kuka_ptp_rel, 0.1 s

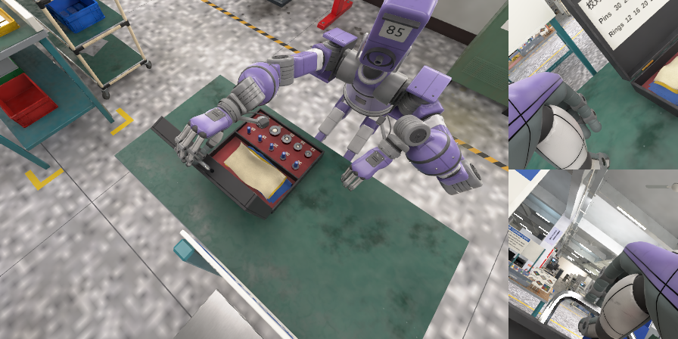R joints 142 13 -66 35 35 -37 35, 855 -151 404, 79 -2 -61, 61 -1 79, 14, tips 15 32 124, 21 61 126, 4 61 126, -13 62 122. L joints 118 54 -46 122 70 -94 45, 519 168 193, 14 -4 -99, -96 25 -14, 26, tips 15 -26 124, 21 -67 125, 4 -67 125, -13 -68 122. Torso joints 267. Base. Camera 971 151 919, -34 -30 -89, -65 76 -1

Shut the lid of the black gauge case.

R: PTP_REL {A1 -0.51, A2 0.78, A3 0.13, A4 1.64, A5 -0.87, A6 -0.37, A7 1.60}
R: GRIP(5.0)
R: SET_thumb({thumb_x 0.1, thumb_y 3.3, thumb_z 0.0})
R: SET_index({index_x 0.0, index_y -3.1, index_z 0.1})
R: SET_middle({middle_x 0.0, middle_y -3.2, middle_z 0.0})
R: SET_ring({ring_x 0.0, ring_y -3.2, ring_z 0.0})
L: GRIP(26.4)
